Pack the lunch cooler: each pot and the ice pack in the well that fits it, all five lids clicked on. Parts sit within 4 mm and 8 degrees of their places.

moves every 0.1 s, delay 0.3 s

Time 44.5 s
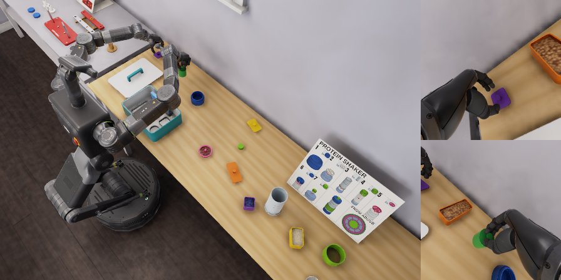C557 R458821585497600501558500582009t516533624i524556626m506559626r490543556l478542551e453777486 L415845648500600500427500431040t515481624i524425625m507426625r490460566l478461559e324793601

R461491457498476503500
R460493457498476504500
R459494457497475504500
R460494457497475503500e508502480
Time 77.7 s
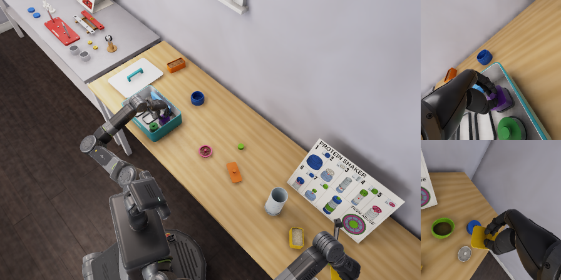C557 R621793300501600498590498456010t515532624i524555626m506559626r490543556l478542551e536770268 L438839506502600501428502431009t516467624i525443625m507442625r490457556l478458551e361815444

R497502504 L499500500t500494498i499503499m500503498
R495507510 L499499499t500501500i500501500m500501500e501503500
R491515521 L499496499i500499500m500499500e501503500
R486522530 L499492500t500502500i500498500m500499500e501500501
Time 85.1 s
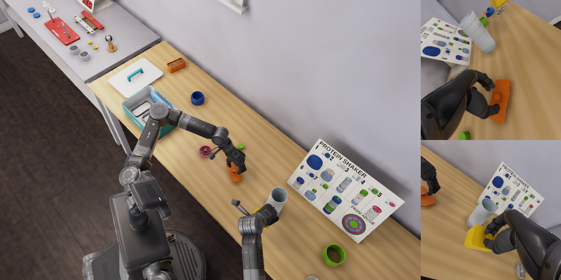C557 R556810355503599510575491565009t516533625i524555625m506558626r490543556l478542551e535779256 L534846429500600500417500556040t515481624i524426625m507425626r490460566l479461559e442786469

R492496501501494501500
R496497500
hold
hold
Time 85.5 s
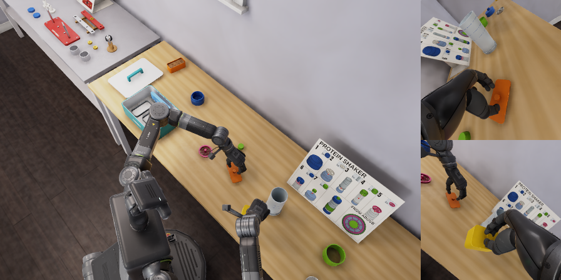C557 R546806358500599512557490582009t515533624i524555625m506558626r490543556l478542551e535780255 L534846429500600500417500556040t515481624i524426625m507425626r490460566l479461559e442786469

hold
hold
L500505498t500497500i500503500m500503500
L500511498t500495500i500505500m500506500
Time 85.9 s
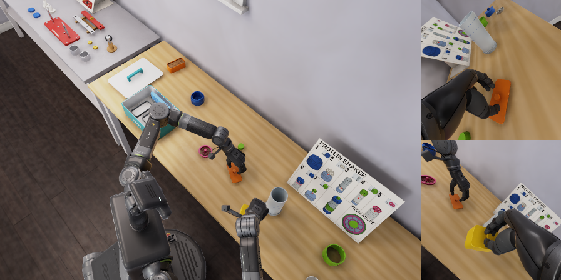C557 R545806358499599512555491583009t515533624i524555625m506558626r490543556l478542551e535780255 L534846429500600500417500556040t515481624i524426625m507425626r490460566l479461559e442786469

L499513498t500495500i500505500
L499510499t500495500i500505500m500506500
L499506498t500495500i500505500m500506500
Lt500495500i500505500m500506500
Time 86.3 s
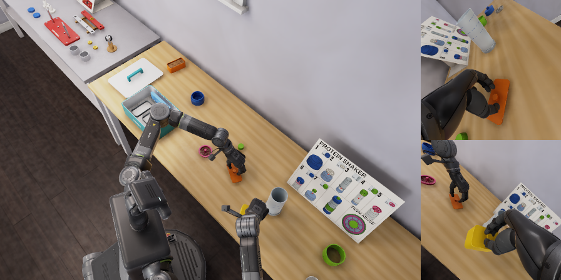C557 R546806358499599512555491583009t515533624i524555625m506558626r490543556l478542551e535780255 L534849428500600500417500556033t515478625i524429625m507429626r490460566l479461559e443787468

L499499499t500495500i500505500m500506500
Lt500495500i500505500m500506500
Lt500495500i500505500m500506500
Lt500495500i500505500m500506500
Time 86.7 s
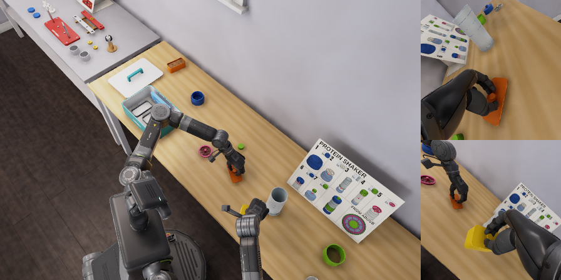C557 R546806358499599512555491583009t515533624i524555625m506558626r490543556l478542551e535780255 L534851428500600500417500556021t515472625i524435625m507436626r490460566l479461559e443788468

Rt498511497m500492496 Lt500500499i500505500m500501499
Lt500500499i500506500
Li500506500
Lt500497499i499501499m499502499
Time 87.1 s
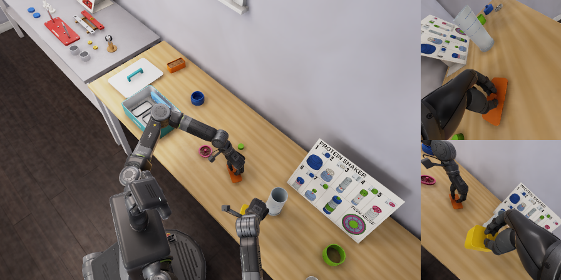C557 R546806358499599512555491583009t515533624i524555625m506558626r490543556l478542551e535780255 L534851428500600500417500556012t515469625i524441626m507441627r490460566l479461559e443788469

Lt501492499i499501499m499504499r500500499l500500499
Lt501487497i499503498m499506498r500500497l500500498
L500497499t501487497i499505498l501500497
Rt501512497i499497499 L500493499t501490497r500500497
